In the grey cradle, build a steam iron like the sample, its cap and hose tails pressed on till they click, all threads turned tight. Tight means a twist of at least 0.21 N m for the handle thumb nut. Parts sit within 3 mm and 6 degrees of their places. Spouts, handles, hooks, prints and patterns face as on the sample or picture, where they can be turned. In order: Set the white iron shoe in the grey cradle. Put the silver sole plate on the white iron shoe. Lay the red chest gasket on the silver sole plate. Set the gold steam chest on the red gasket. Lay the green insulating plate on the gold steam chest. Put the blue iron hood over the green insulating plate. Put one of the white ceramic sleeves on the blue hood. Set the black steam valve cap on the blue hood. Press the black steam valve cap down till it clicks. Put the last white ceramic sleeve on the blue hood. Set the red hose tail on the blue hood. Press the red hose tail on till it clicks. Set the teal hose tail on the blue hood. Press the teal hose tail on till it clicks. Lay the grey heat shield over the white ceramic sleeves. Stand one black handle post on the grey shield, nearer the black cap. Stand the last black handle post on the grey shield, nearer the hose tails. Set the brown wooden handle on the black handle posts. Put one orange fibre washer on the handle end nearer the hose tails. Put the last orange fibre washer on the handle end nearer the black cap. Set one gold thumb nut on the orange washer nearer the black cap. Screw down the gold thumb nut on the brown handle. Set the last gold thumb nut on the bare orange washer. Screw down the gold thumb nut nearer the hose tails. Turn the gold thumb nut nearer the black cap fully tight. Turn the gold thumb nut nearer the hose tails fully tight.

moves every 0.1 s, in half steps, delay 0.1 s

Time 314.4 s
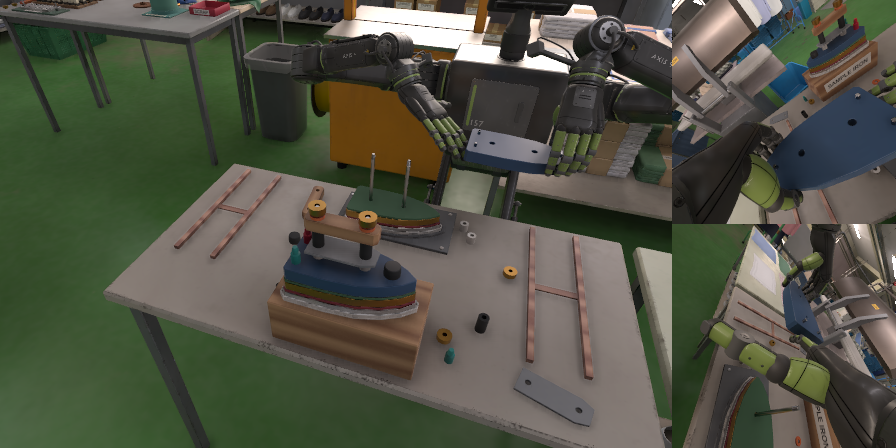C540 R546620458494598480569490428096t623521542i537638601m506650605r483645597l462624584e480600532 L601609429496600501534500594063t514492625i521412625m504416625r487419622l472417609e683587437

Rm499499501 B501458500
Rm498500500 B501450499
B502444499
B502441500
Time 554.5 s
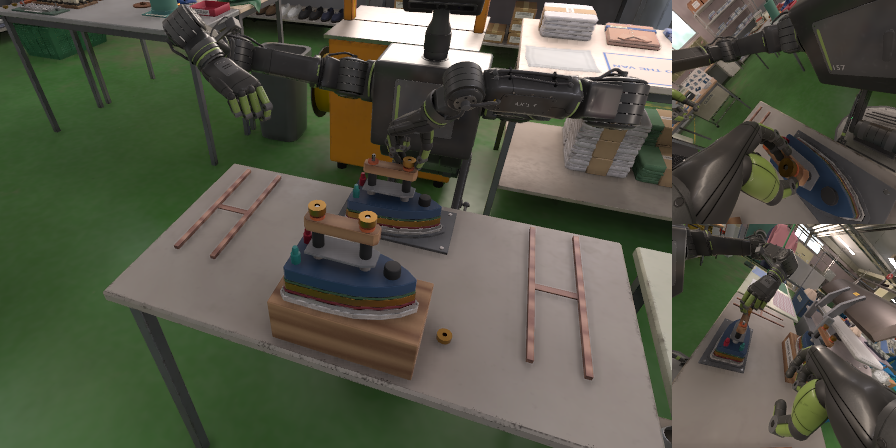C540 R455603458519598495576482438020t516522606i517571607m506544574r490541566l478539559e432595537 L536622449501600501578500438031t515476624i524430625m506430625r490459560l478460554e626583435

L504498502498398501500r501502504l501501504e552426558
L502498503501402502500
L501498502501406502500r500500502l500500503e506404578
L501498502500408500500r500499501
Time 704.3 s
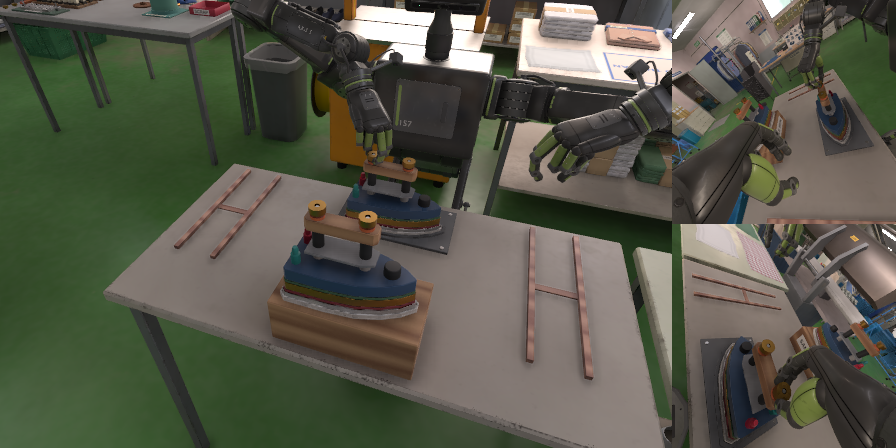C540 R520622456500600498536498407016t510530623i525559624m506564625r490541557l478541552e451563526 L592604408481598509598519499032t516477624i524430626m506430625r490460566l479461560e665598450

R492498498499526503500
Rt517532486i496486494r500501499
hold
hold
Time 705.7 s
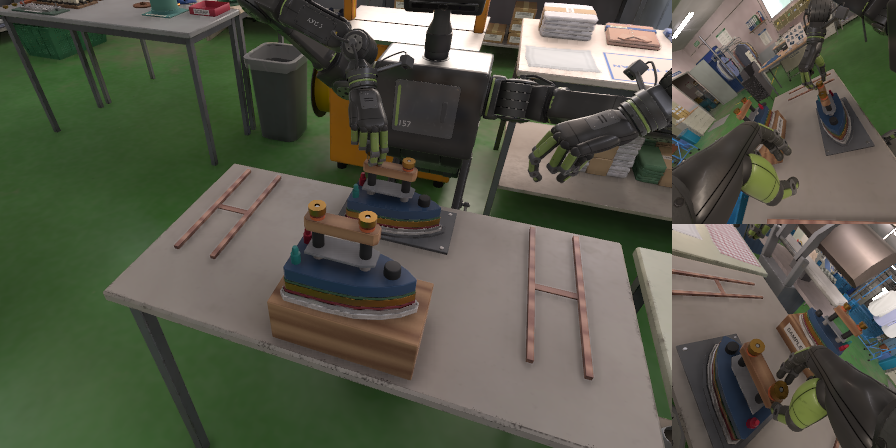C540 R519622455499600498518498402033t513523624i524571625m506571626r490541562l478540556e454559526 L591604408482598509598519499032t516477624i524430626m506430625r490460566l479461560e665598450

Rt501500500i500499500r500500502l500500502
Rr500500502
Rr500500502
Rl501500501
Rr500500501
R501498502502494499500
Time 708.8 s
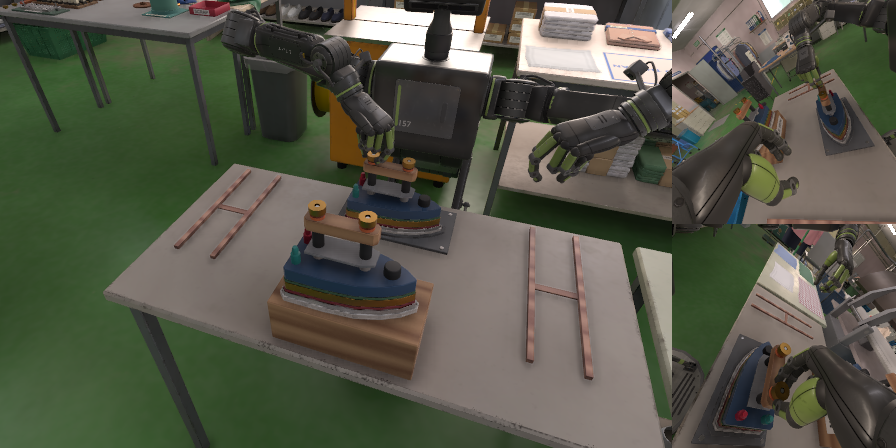C540 R519622455500600498578499438018t511528624i524561625m506562625r490540561l479540555e443578520 L591604408482598509598519499032t516477624i524430626m506430625r490460566l479461560e665598450

R497498502500540500500t510535485i497483493m499480490l500500498
R497498502498540501500r500501497l500500498
R497498502498540501500t514535485l500501498e519462517
R494498501500540500500m498479489r500501498
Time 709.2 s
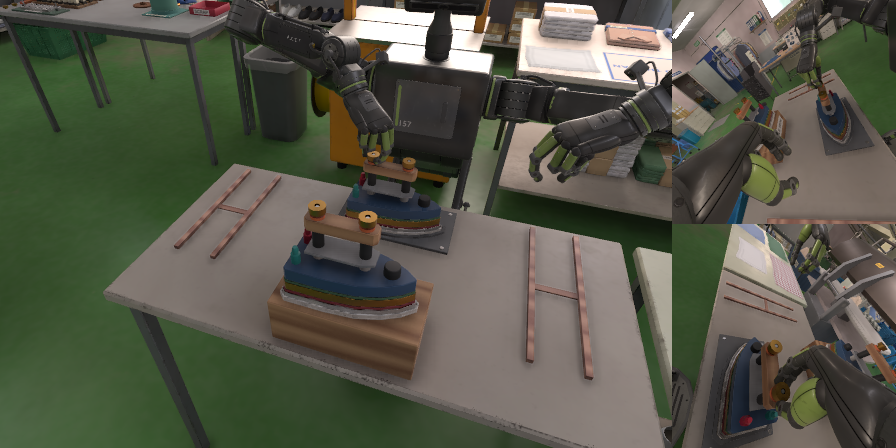C540 R519622455500600498558498418017t507529623i524559625m507563626r490541558l479540553e445571523 L592604408481598509598519499032t516477624i524430626m506430625r490460566l479461560e665598450

R493498500500540500500
R492500498500542500500t512534485i497486494m498476488r499501499l500501499
R492500498501542502500e535458508
R490498499501538502500t515534485r500501499
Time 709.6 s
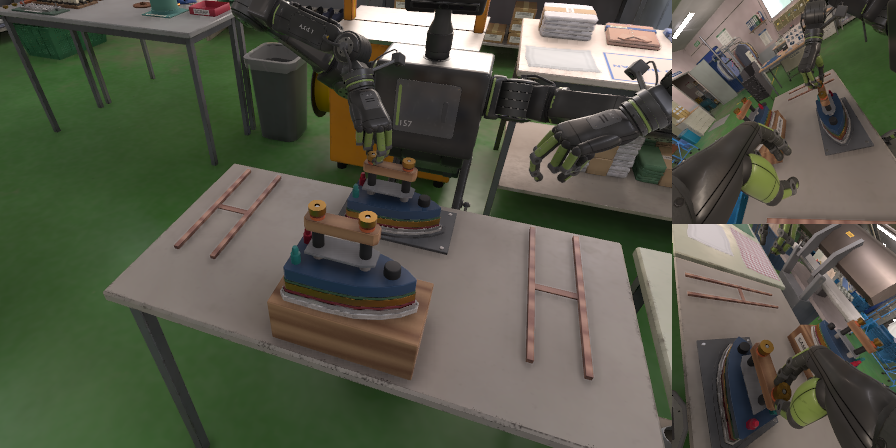C540 R520622456500600498532498405015t509530623i525557624m505563626r490542557l478542551e450564526 L592604408481598509598519499032t516477624i524430626m506430625r490460566l479461560e665598450

R492498498498526501500
hold
hold
Rt517533485i495486494m502478489r499501499
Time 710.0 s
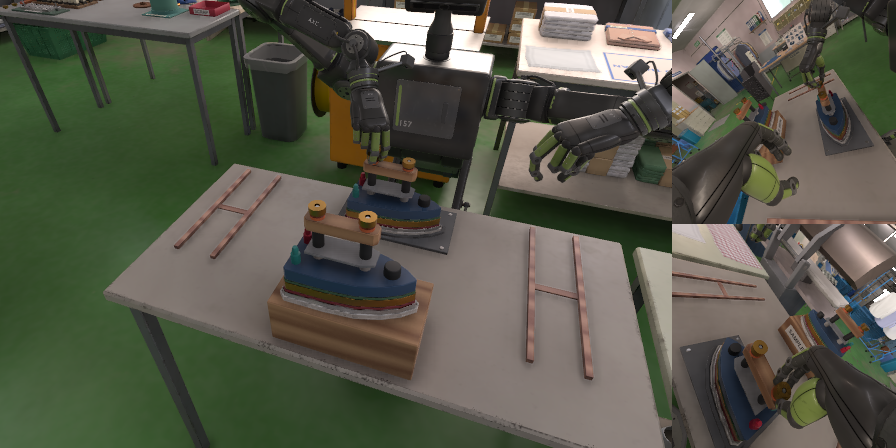C540 R520622456500600497519497402014t509531623i526557624m503562626r490542556l478542551e454559527 L592604408481598509598519499032t516477624i524430626m506430625r490460566l479461560e665598450

Rt514526490i496489495m502482491
Rt505509498i498496499m499494498r500501500
Rt498500499i500498499m495501500r501499500
Rt497498499i500499499m498505500
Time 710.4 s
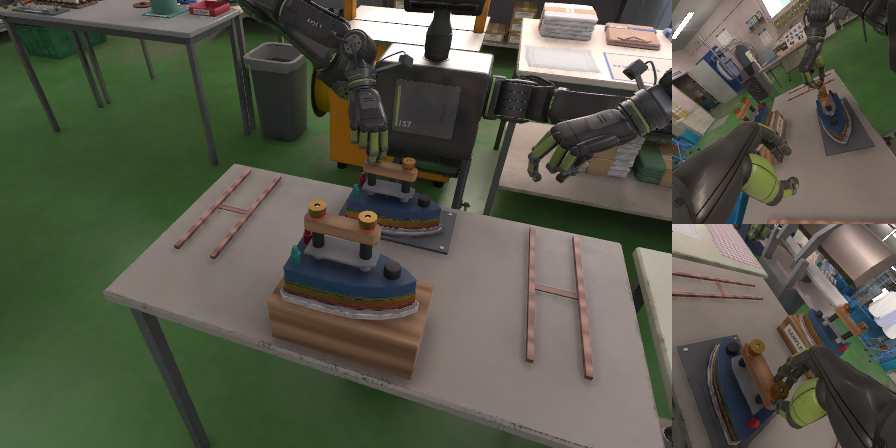C540 R519622455500600497519497402017t511529623i526562626m504561625r490543556l478542551e454559527 L591604408482598509598519499032t516477624i524430626m506430625r490460566l479461560e665598450

Rt498496499i500502499m499507500
Rt502494501i499508500m500508500r500499504l500498504
Rt504495501i498510500m502505500l500499503
Rt505498501i498507500r499499507l501498506
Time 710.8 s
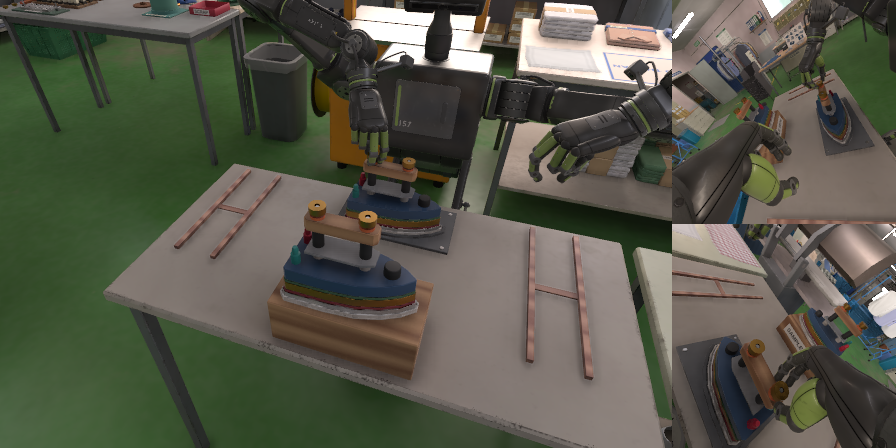C540 R519622455500600497518498402029t510524623i526567625m503569625r491541558l478541553e454559527 L592604408482598509598519499032t516477624i524430626m506430625r490460566l479461560e665598450

Rt503500501i498502500m502501500l500500503
Rt502501501r500499504l500500503
Rm501500500r500500502l500500502
Rr500500502
hold
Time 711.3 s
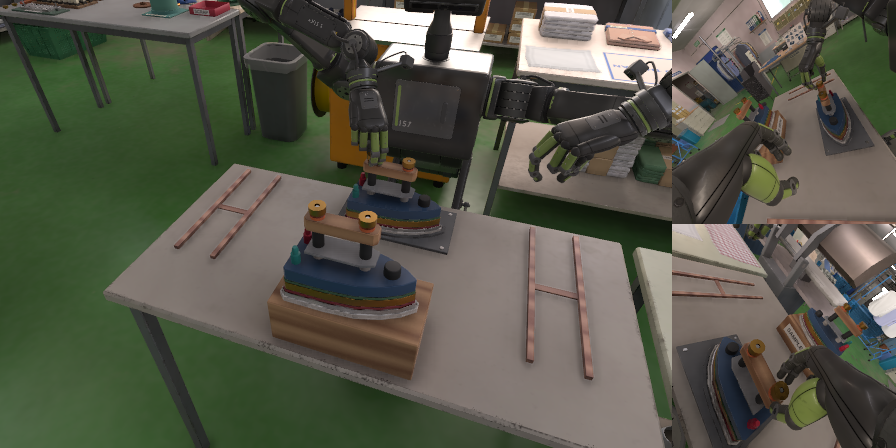C540 R519622455500600497518498402032t515523625i524571625m506571625r490540565l478540558e454559527 L592604408482598509598519499032t516477624i524430626m506430625r490460566l479461560e665598450

Rr500500501l500499501
R499498503
R501498502502494499500
R501498502503466501500l501500501
R499500503500438500500
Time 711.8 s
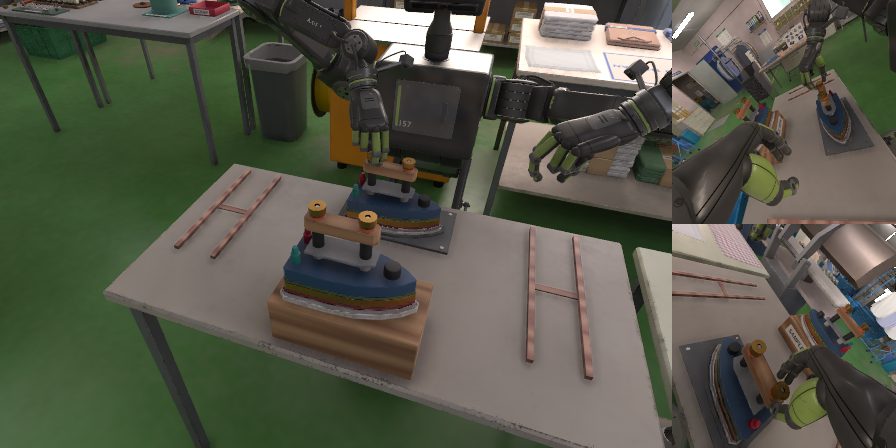C540 R519622455500600499523499403032t515523625i524571625m506570625r490540566l478539559e454559526 L592604408482598509598519499032t516477624i524430626m506430625r490460566l479461560e665598450

R498500501499424498500e451566484
R498498501500420500500
R498498501498420501500
R498498501500424500500
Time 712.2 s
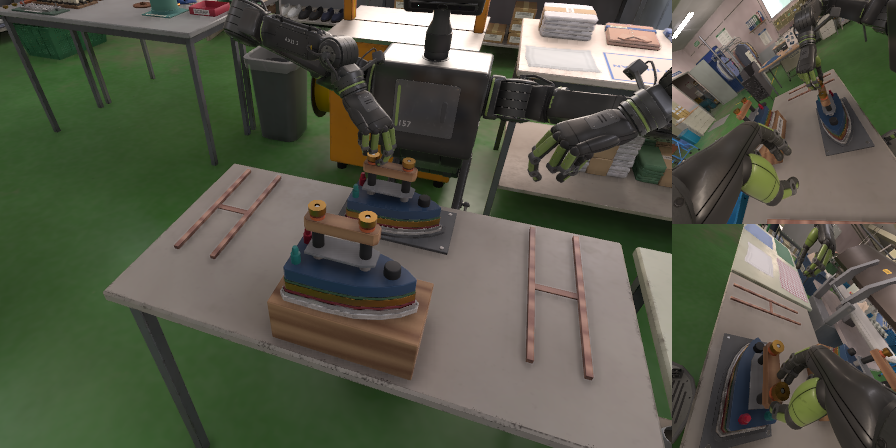C540 R519622455500600499571499429032t515523625i524571625m506570625r490540566l479539560e445572523 L591604408482598509598519499032t516477624i524430626m506430625r490460566l479461560e665598450

R498498501499452498500e493528476
hold
R500498504498498501500
hold
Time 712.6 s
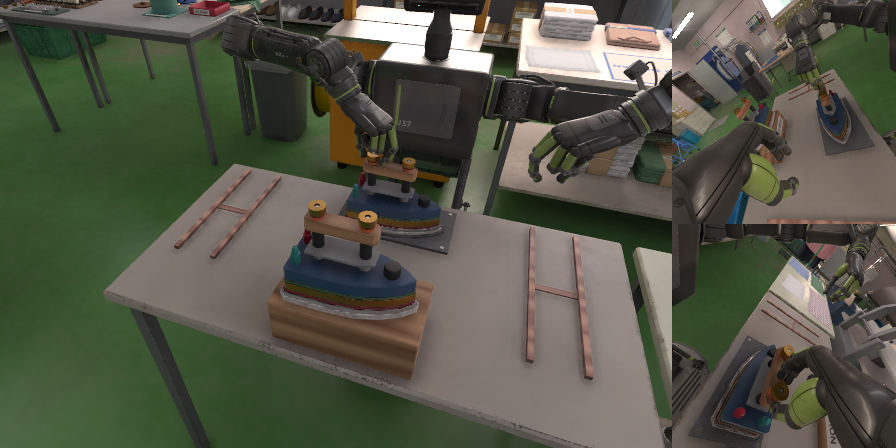C540 R519622455501600498588499452032t515523625i524571625m506570625r490540566l479539560e443579518 L591604408482598509598519499032t516477624i524430626m506430625r490460566l479461560e665598450

Rt500506500i500496501m500495500
hold
R498498501t500506500i500495500m500495500
R498498501t500500499i500493500m500495500
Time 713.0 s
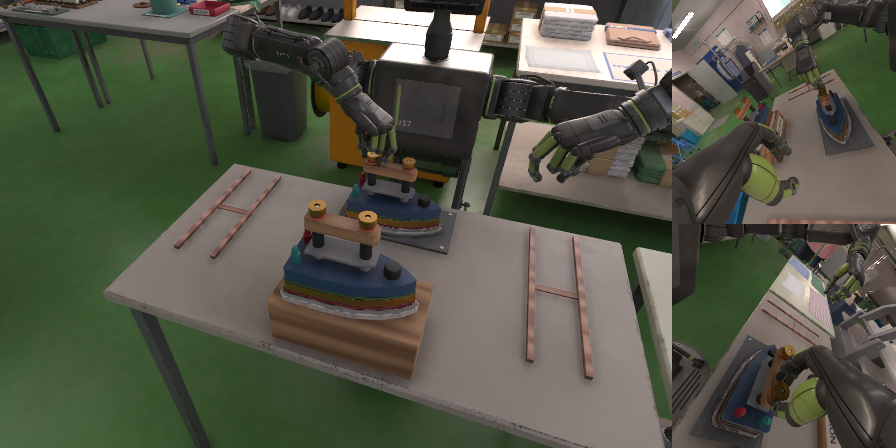C540 R519622455500600498588499452025t515526625i524567626m506566625r490540566l479539560e443579518 L591604408482598509598519499032t516477624i524430626m506430625r490460566l479461560e665598450

R498498501500502500500i500493500m500495500
Ri500494500m500494500
Rt501510498i499496498m500497498l500500499
Rt503525493i498490496m500492495r500500498l500500498
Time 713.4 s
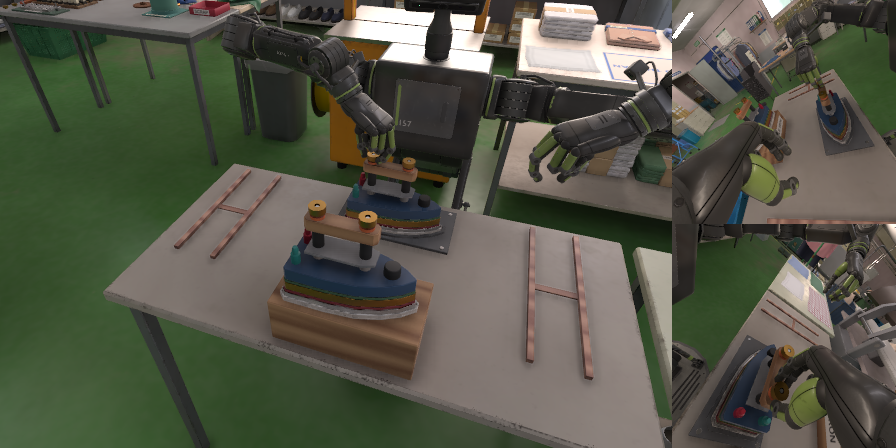C540 R519622455500600498587499451022t515525624i524562626m506562626r490540566l479539560e443579518 L592604408482598509598519499032t516477624i524430626m506430625r490460566l479461560e665598450

Rt504537485i497484493m499486492r500500497l500500497
R499498503500502500500t505538484i497482493m499484492r500500497
R501498502500504500500i497480492m499483492r500500497l501501497
R501498502500518500500r500500497
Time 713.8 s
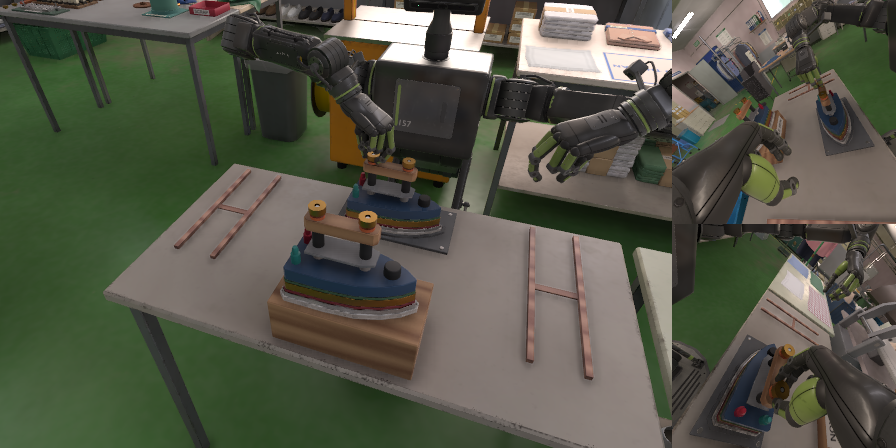C540 R519622455500600498587499450017t514530624i523563626m505562625r490540563l479539557e443579518 L591604408482598509598519499032t516477624i524430626m506430625r490460566l479461560e665598450

R501498502500532500500m500484492r500500497l501501498
R499498503500538500500r500500497l500500498
R498498501499538498500
R498498501497540499500t511536484i496483493m499483492r500501497l500500498
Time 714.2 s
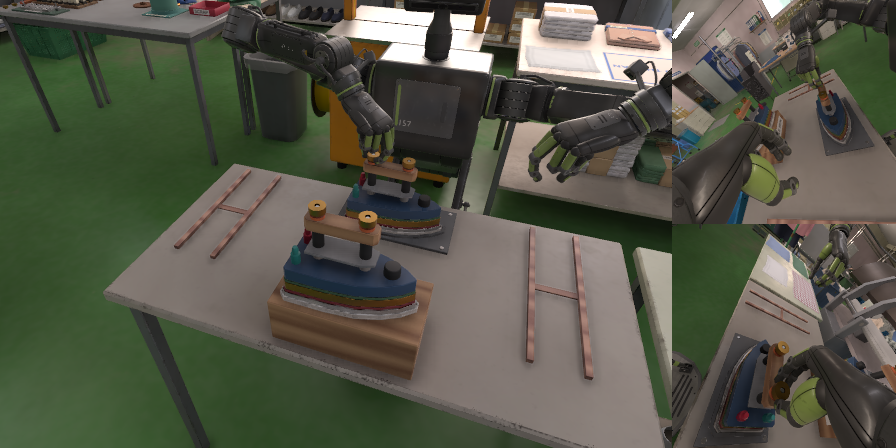C540 R519622455500600499574499432017t509530624i524561625m506562625r490540559l479540554e443576521 L592604408482598509598519499032t516477624i524430626m506430625r490460566l479461560e665598450

R498498501498540501500e518462519
R497498499500540500500t515536484m499481491l500501498
R495498499500540500500t518536484r499501499
R495498499500542500500
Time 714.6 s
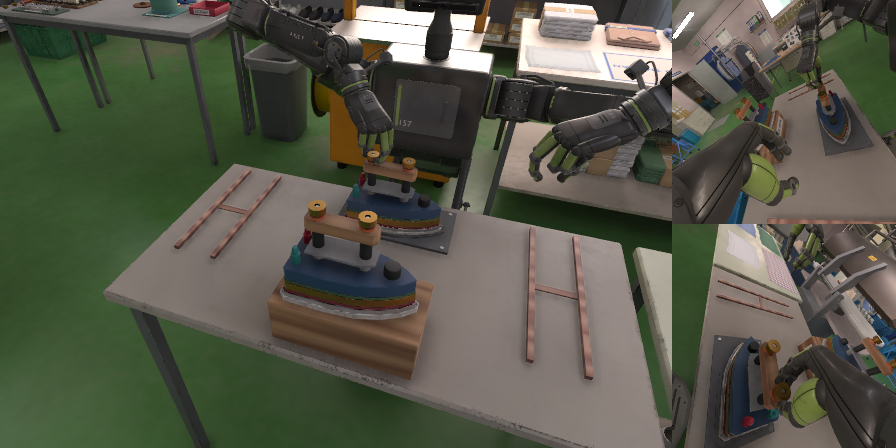C540 R519622455500600498552498415016t504530623i523559625m507563625r490541557l479541552e447569524 L592604408481598509598519499032t516477624i524430626m506430625r490460566l479461560e665598450

R494498501500542500500t521537483r500501499l500501499e532458511
R493498500501542502500
R492498498499540503500t517537483m497478489r500502499
R489498497500526500500
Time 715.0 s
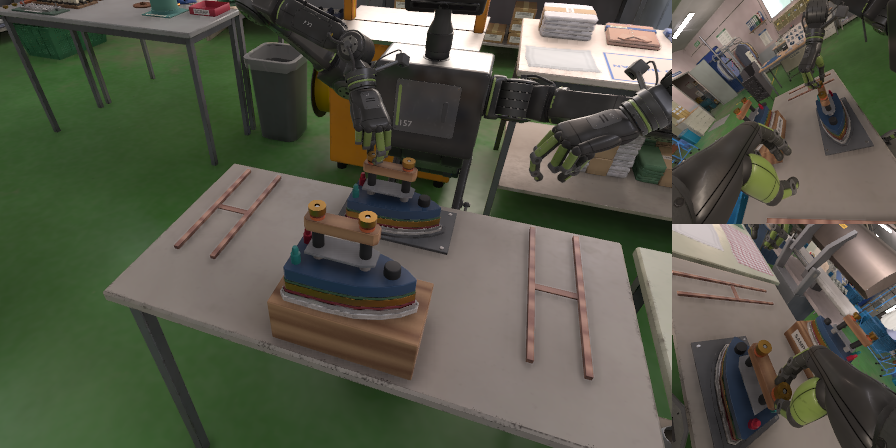C540 R520622456500600498526498403017t510530624i523559624m508565626r490542556l478542551e452561527 L592604408481598509598519499032t516477624i524430626m506430625r490460566l479461560e665598450

R489498497500512500500
hold
Rt518537482i497486494m497476488
Rt514529489i498489496m498482492
Rt505510498i499496499m499494498
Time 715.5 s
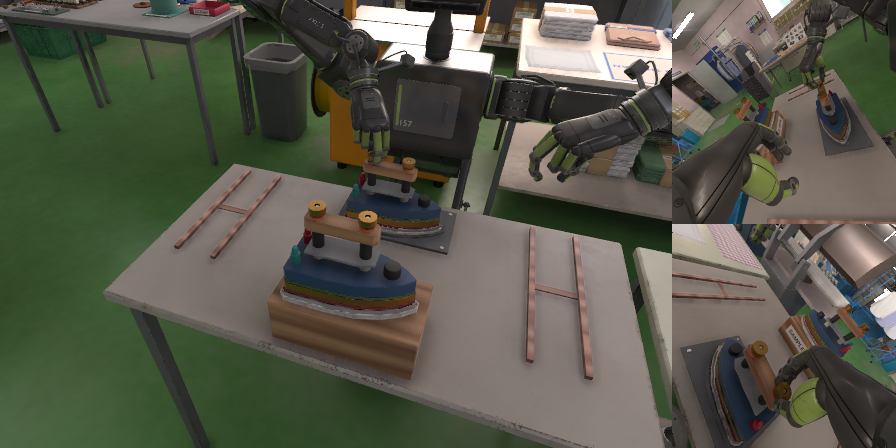C540 R520622456500600498519498402017t511530624i524559625m507565626r490543556l478542551e455559527 L592604408481598509598519499032t516477624i524430626m506430625r490460566l479461560e665598450

Rt499499500i499501500m501501500
Rt499497500i499503500m501503500
Rt500495500i499504500m501505500
Rt503493500i499507500m499506500r500498504l500498504
R499500503t504495500i499508499m499503499l500499503
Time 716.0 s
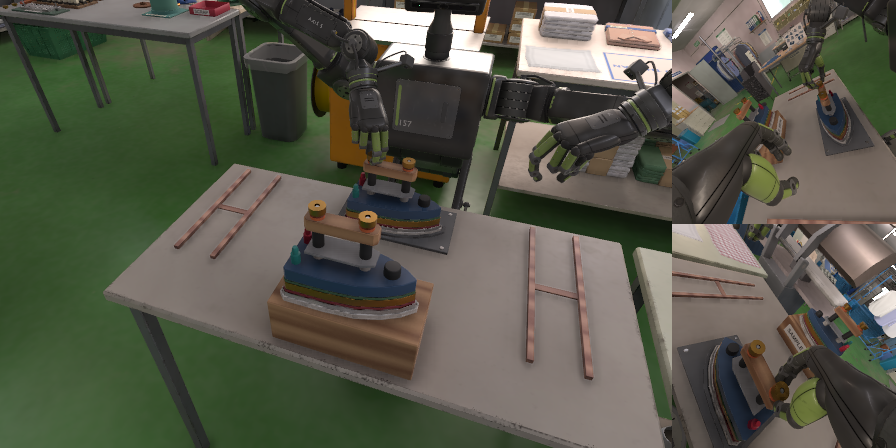C540 R519622455500600498518498402024t510526624i524564625m508568626r490543556l478542551e455558527 L591604408482598509598519499032t516477624i524430626m506430625r490460566l479461560e665598450

Rt504499500i500507499r500498507l501498506
Ri500502500m499499500r500499504l501499503
Rl500500503
Rr500500502l500500502
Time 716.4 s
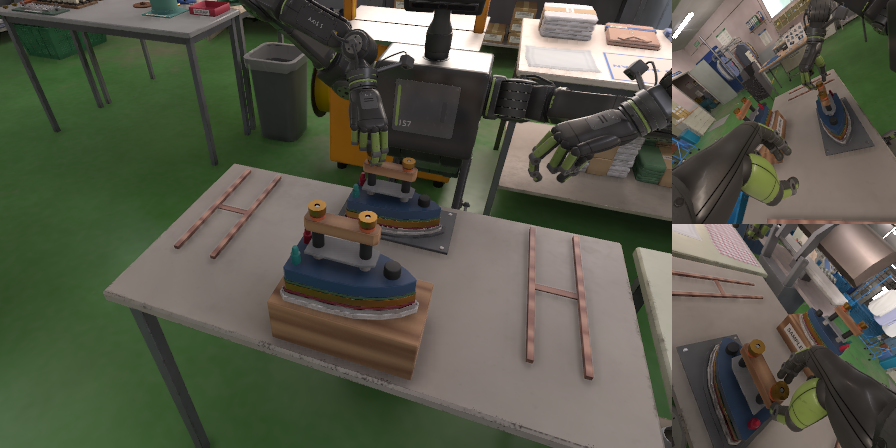C540 R519622455500600498518498402034t514522624i523571625m507571625r490541562l479540556e455558527 L592604408482598509598519499032t516477624i524430626m506430625r490460566l479461560e665598450

Rr500500502
Rr500500502
Rr500500502l500500501
hold
R499498503500494500500
R501498502500466500500l501500501
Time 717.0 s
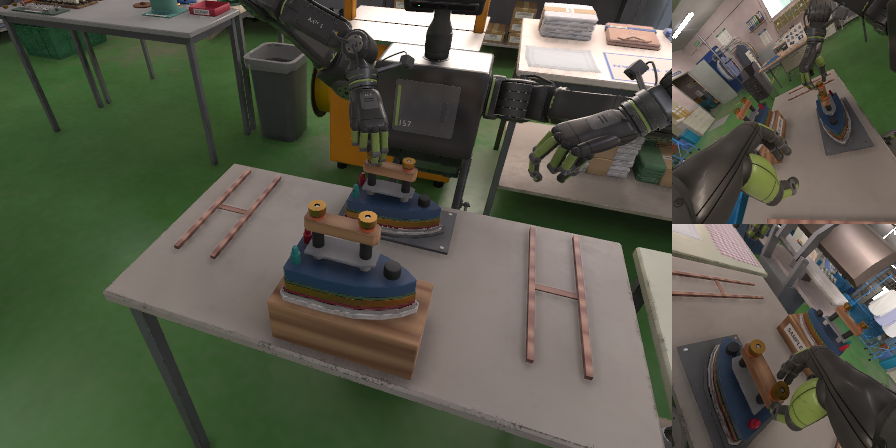C540 R519622455500600498518498402032t514523624i523570625m506570626r490541566l478540559e455558527 L592604408482598509598519499032t516477624i524430626m506430625r490460566l479461560e665598450

R499498503500436500500
R497500502500424500500
R496500500500422500500e463564476
R498498501500420500500
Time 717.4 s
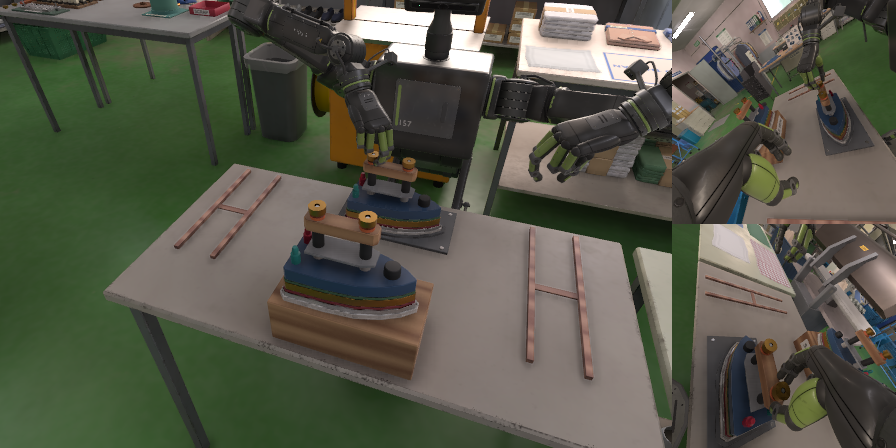C540 R519622455500600498553499416032t514523624i523570625m506570626r490541566l479540560e447569524 L591604408482598509598519499032t516477624i524430626m506430625r490460566l479461560e665598450

R501498502500424500500
R501498502500452500500
hold
hold
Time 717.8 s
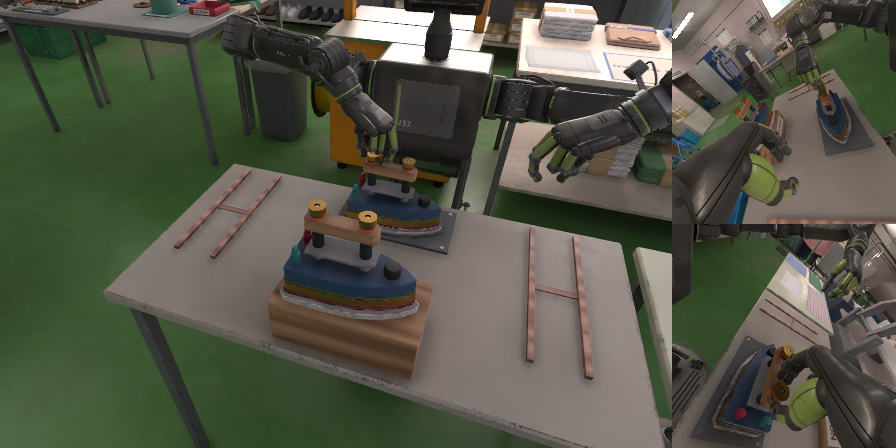C540 R519622455500600499587499451032t514523624i523570625m506570626r490541566l479540560e443579517 L591604407482598509598519499032t516477624i524430626m506430625r490460566l479461560e665598450

hold
R497500502t501504500i500496500m500494499
hold
Rt500504500i500496500m500495500
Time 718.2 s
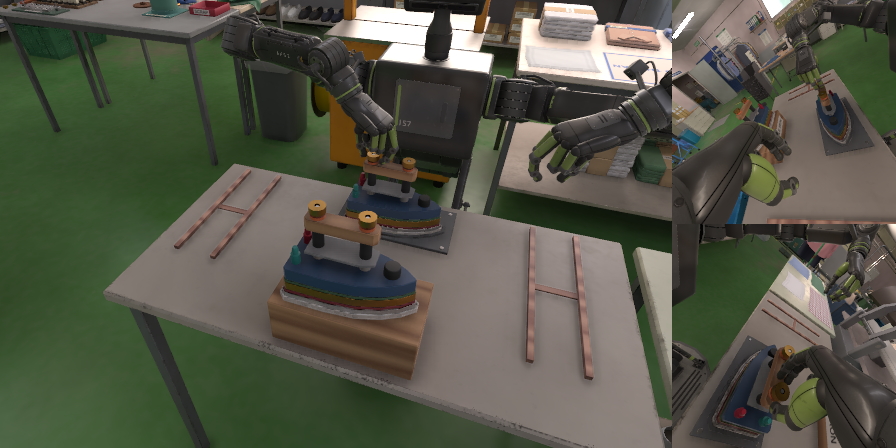C540 R519622455500600499588499452031t515524624i523570625m506569625r490541566l479540560e443580517 L592604408482598509598519499032t516477624i524430626m506430625r490460566l479461560e665598450

Rt500503500i500496500m500496500
Rt500499500i500496500m500496500
Rt500498500i500496500m500495500
R499498503498502501500t500506499i500498499m500497499
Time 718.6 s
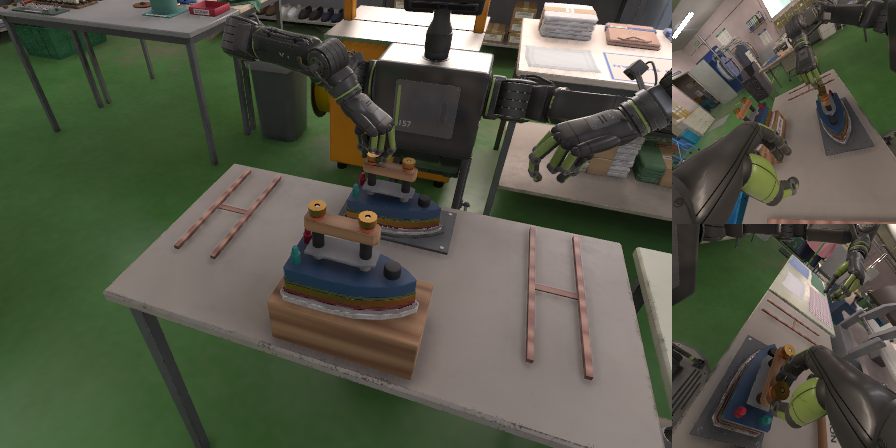C540 R519622455500600499588499452023t515526624i523565625m506564625r490541566l479540560e443580517 L591604408482598509598519499032t516477624i524430626m506430625r490460566l479461560e665598450

Rt502521494i499492497m499491496r500500498l500500498
Rt504533487i498486494m499486492r500500497
R499498503499504498500t504536485i498483494m499483491l500500497
R499496503499518498500i497482493r500500497
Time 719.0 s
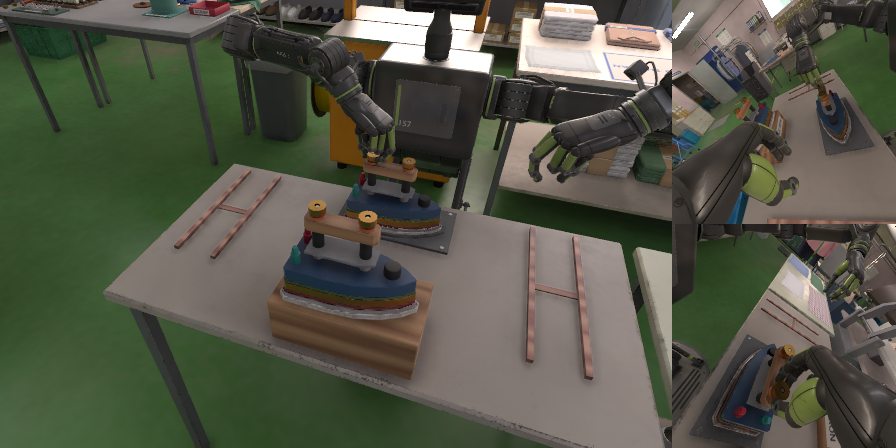C540 R519622455499600498587499451018t515529624i524563625m506562625r490541564l479540558e443579518 L591604408482598509598519499032t516477624i524430626m506430625r490460566l479461560e665598450

R499496503500530500500i497483494r500500497l501501498e508474521
R501498502500538500500t506534485m500483492l501501498
R498496501500540500500r500500497l501501498
R498496501500540500500
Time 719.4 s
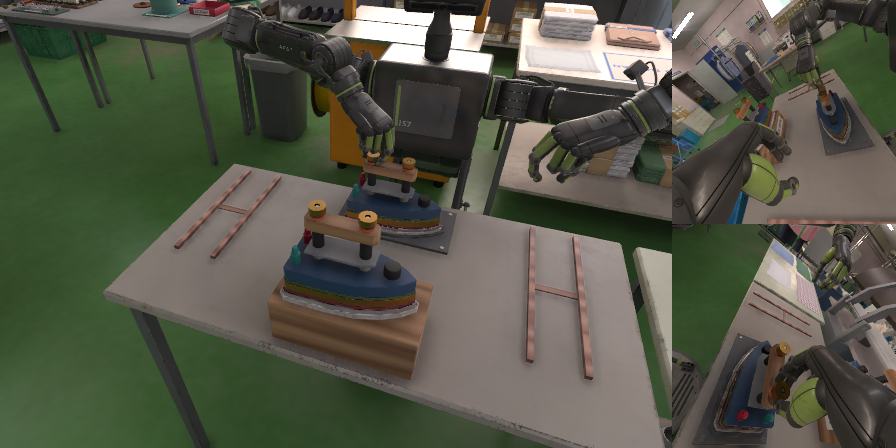C540 R519622455500600498576499435017t510529624i523561624m506562625r490541561l479540555e444575521 L592604408482598509598519499032t516477624i524430626m506430625r490460566l479461560e665598450

R498498501500540500500t512534485m498481491r500501497l500500498
R497498502500540500500
R496498500500540500500t516534485m497480490r500501498l500500498e523460516
R496498500500540500500
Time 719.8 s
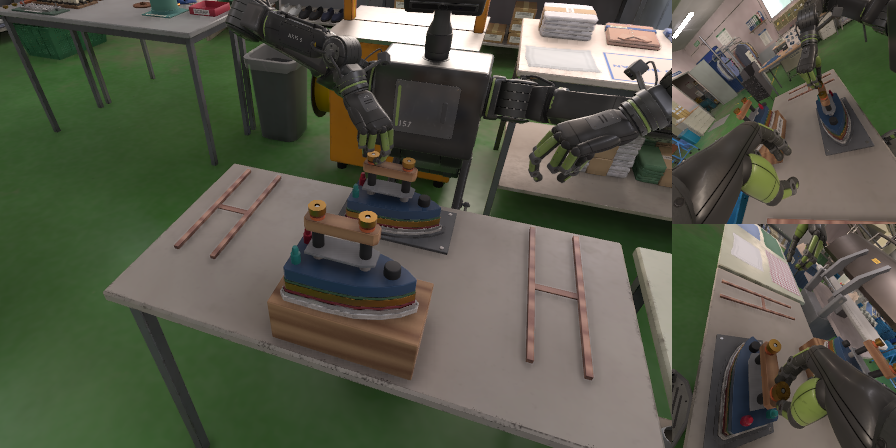C540 R519622455500600498555499416016t506530623i524560624m508563625r490541558l479541553e447569525 L592604408482598509598519499032t516477624i524430626m506430625r490460566l479461560e665598450

R496498500500542500500t519535485r499501498
R497498502500542500500t520534485i496484494m501485492l500501499
R497496502499538503500
R497498502501526502500t521534485i496483493r500501499
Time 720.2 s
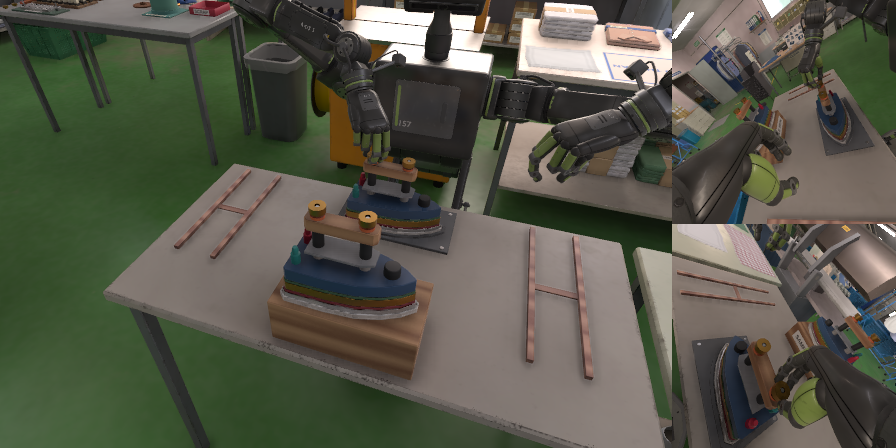C540 R519622455500600498529498404014t505531623i525561625m504560624r490542556l479541552e452561527 L591604408482598509598519499032t516477624i524430626m506430625r490460566l479461560e665598450

Rt518535483i496476490m501491497e506494494
Rt509531486i497477492m500494499
R506496503500500500500
R512496505t508527487m500493497
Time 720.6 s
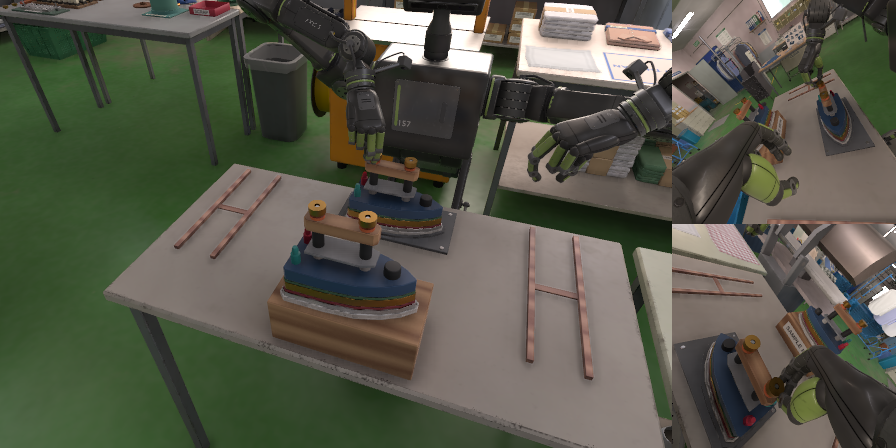C540 R517622455499600498517498402000t511540621i520561625m505548620r490543556l478542551e454559527 L591604408482598509598518499032t516477624i524430626m506430625r490460566l479461560e665598450

Rt508525487i497482493m500490496
Rt504518490m500488494
Rt503519489
Rt498487506i499504502m499505503r500498505l501498504
